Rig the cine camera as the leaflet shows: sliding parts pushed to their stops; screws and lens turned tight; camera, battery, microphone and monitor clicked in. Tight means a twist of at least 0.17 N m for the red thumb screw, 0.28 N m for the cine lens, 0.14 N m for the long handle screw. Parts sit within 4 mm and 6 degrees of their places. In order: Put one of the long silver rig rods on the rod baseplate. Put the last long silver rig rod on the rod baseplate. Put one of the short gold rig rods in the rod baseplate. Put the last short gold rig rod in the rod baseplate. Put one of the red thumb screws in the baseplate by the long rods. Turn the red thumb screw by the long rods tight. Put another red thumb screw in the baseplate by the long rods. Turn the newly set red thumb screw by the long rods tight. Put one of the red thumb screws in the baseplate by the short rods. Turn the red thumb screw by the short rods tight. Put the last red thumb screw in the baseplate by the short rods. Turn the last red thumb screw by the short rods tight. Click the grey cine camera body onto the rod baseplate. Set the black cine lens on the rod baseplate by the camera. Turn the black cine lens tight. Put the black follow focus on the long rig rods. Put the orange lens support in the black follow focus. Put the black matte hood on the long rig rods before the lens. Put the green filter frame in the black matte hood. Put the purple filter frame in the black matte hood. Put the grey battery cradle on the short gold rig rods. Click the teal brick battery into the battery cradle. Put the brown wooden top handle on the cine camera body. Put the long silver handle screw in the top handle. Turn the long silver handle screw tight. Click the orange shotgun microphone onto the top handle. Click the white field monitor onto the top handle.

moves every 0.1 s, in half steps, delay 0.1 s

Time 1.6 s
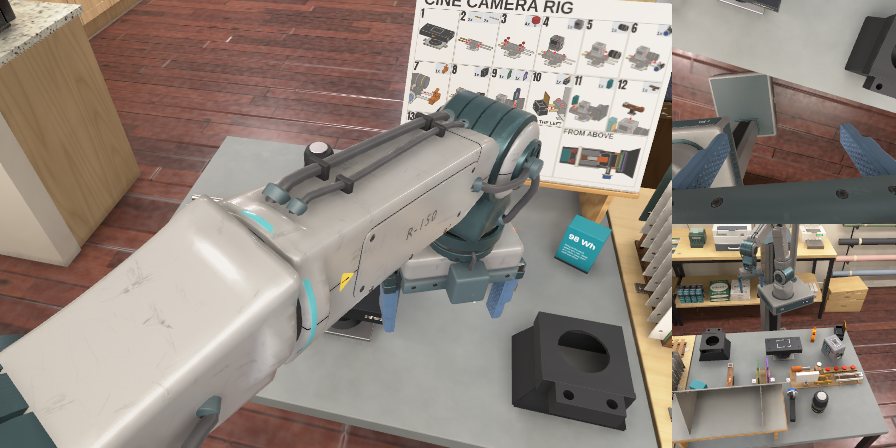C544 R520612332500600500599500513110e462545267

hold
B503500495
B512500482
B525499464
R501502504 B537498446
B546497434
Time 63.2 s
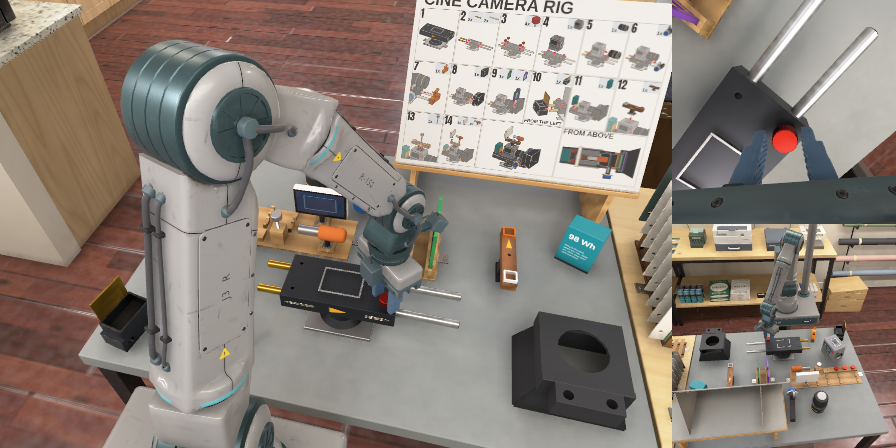C544 R512671380500600500570500428034e467549337

R500500500500374500500
R500500500499374498500
R500500500499374498500
R500500500500374500500
R500500500500374500500
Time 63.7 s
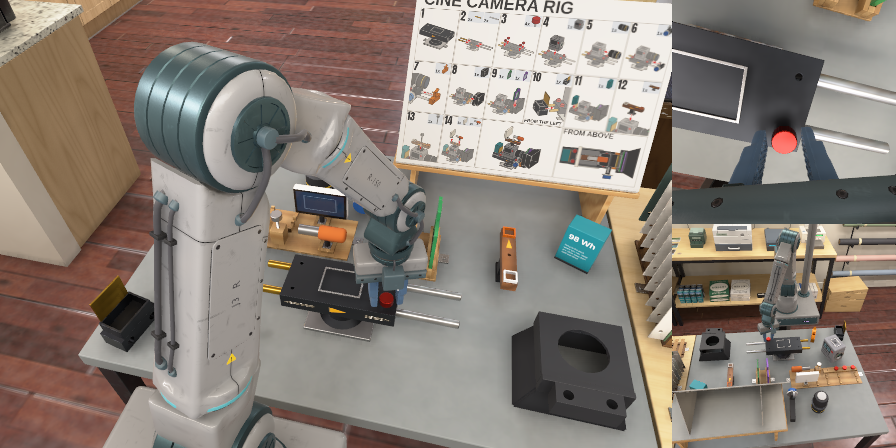C544 R512671380500600500595500530034e470549334

R500500500500374500500
R500500500500374500500
R500500500500374500500
R500500500500374500500
R500500500500374500500
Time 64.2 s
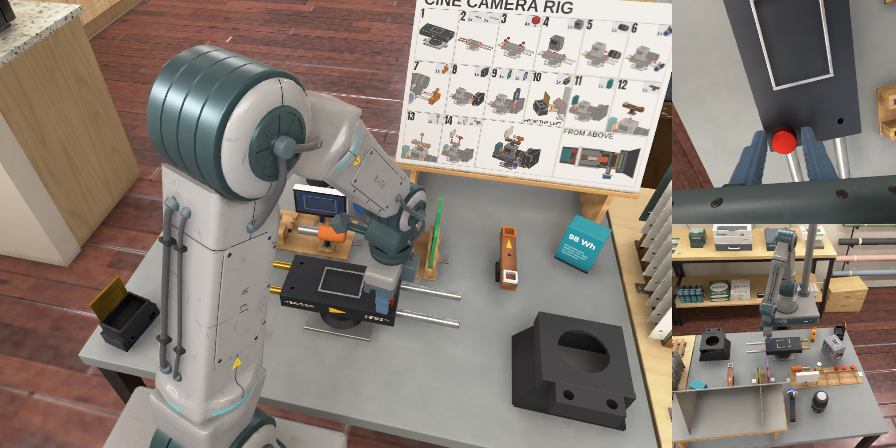C544 R512671380500600500517500599034e473549332

R500500500500386500500
R502500499500406500500
R500500500500438500466
R500500500500470500500
hold
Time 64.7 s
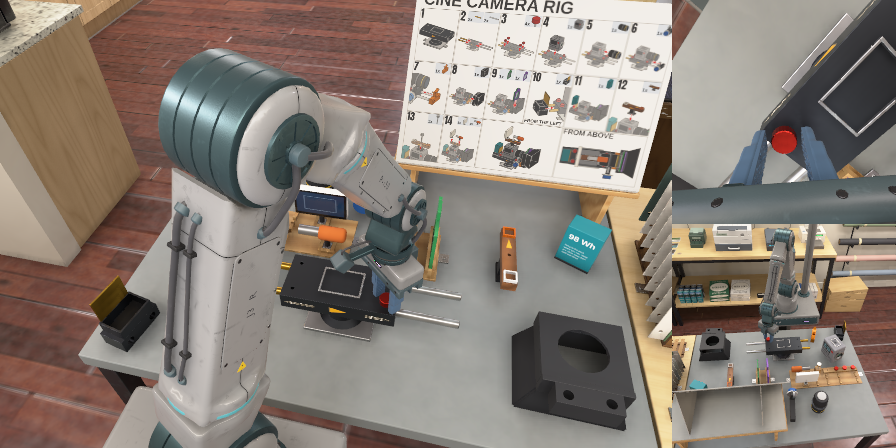C544 R512671380500600500442500581024e475549331

hold
R498500501500516500500
R498500501500540500500
R498500501502572499500
R500500500502602499500
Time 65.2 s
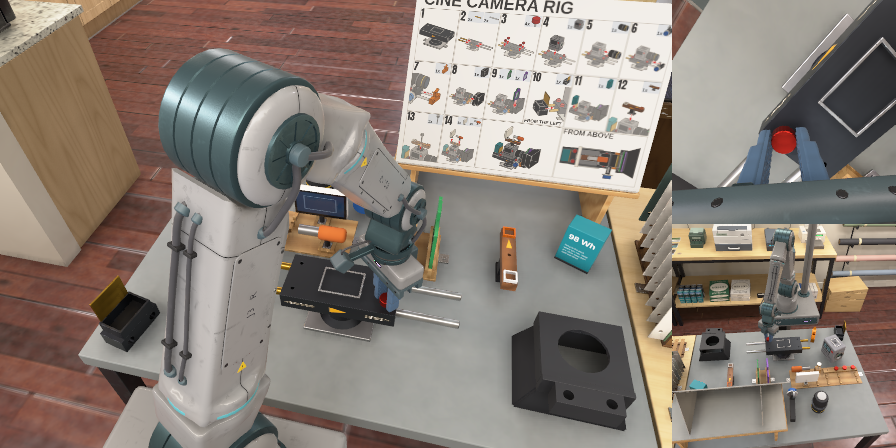C544 R512671380500600500456500590024e474549331

R500500500500620500500
R500500500500626500500e485500513
R500500500500626500500
R498500501501626502500
R500500500501626502500
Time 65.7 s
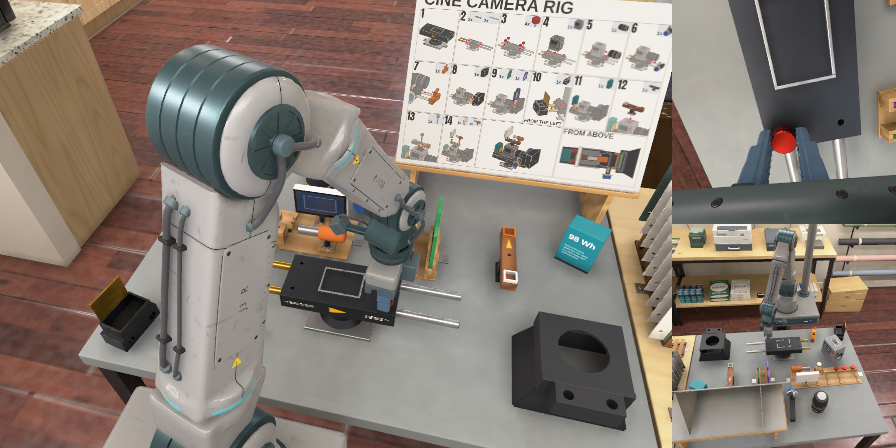C544 R512671380500600500555500584024e471549334

R500500500500626500500
R499500498500626500500
R499500498500626500500
R499500498500626500500
R499500498500626500500
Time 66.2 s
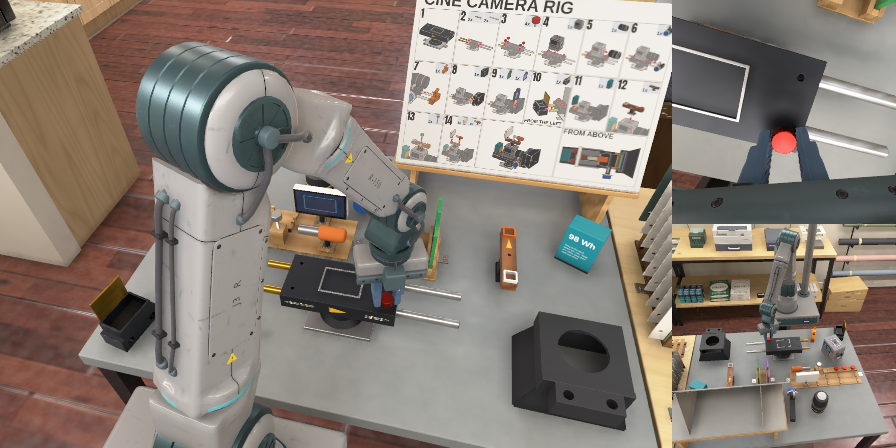C544 R512671380500600500599500490024e469549336

R499500498500626500500
R499500498500626500500e480502517
R499500498500626500500
R499500498500626500500
R499500498500626500500
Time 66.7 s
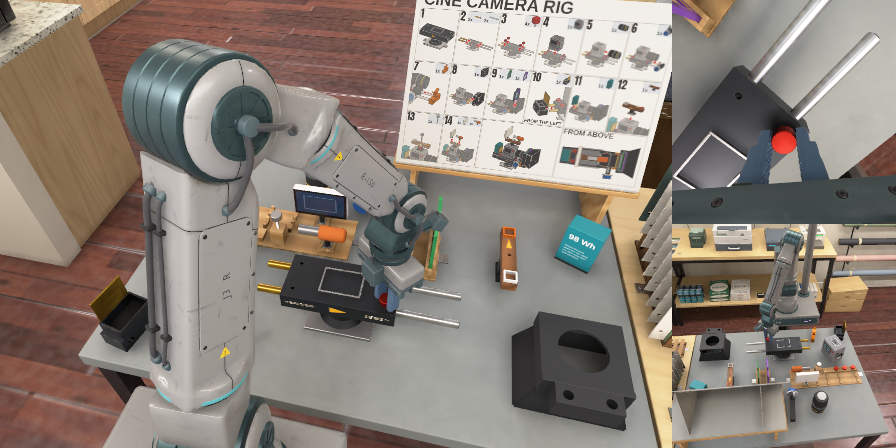C544 R512671380500600500536500407024e464549340

R497502500498628501500
R497502500498626501500
R497502500498626501500
R497502500500626500500
R497502500498626501500e468512530
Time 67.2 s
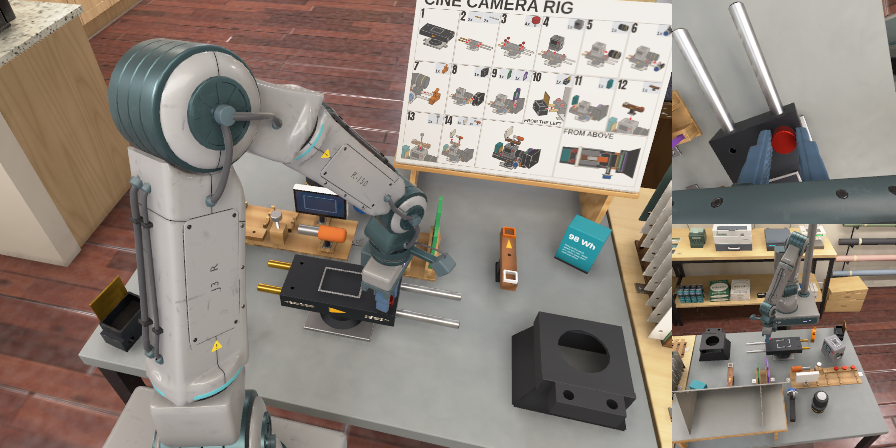C544 R512671380501600500433501426024e459551344

R497502500498626501500
R497502500498626501500
R497502500500614500500
R497502500500594500500
R497502500498562501500
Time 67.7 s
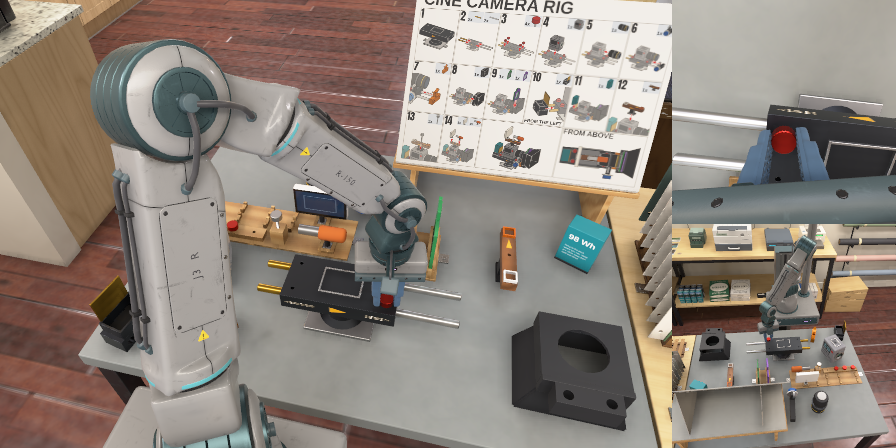C544 R512671380501600500402501520024e451555352

R497502500498530501500
hold
hold
R497502500500498500511
hold
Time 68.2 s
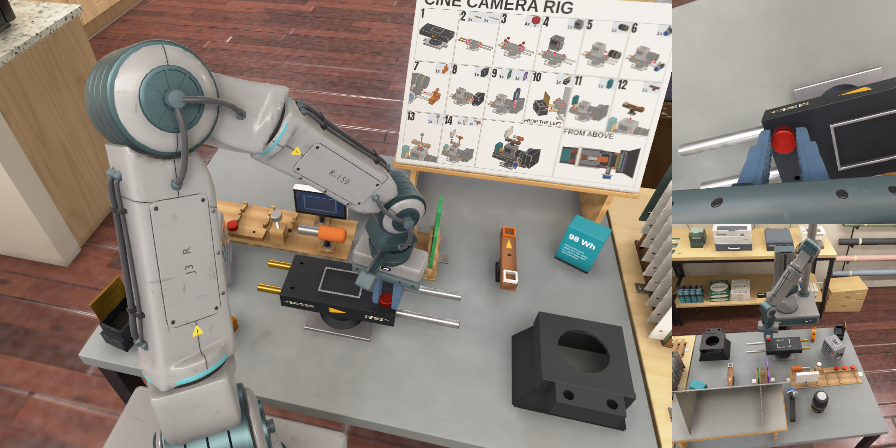C544 R512671380501600500408501540024e450555353

hold
R502500499
R502500499500496500500
R502500499500474500500
R502500499500444500500
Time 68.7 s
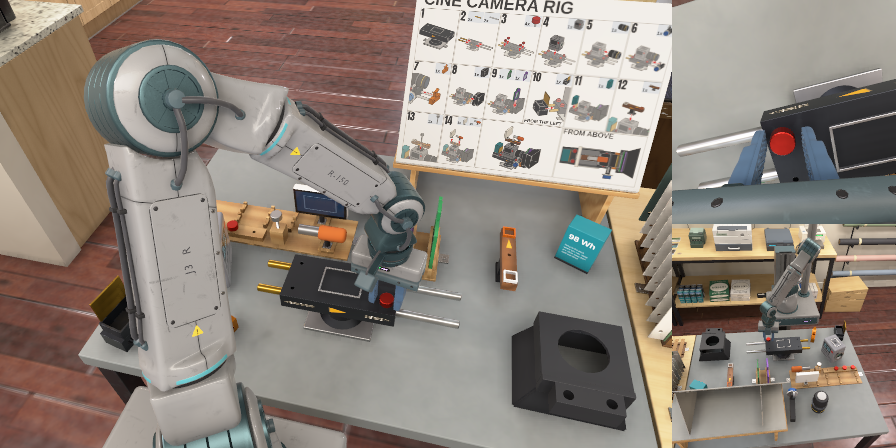C544 R512671380501600500407501537035e450555353

R503500500501412502500
R500498500501388502500
R500498500500376500500
R500498500500374500500
R500500500500374500500
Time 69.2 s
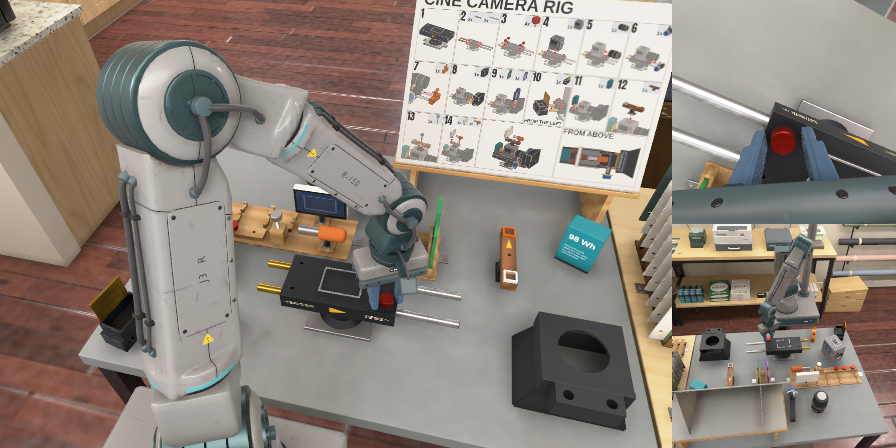C544 R512671380500600500411500454035e458551345

R501500502500374500500
R500500500500374500500
R498498501500374500500
R500500500500374500500
R500500500500374500500
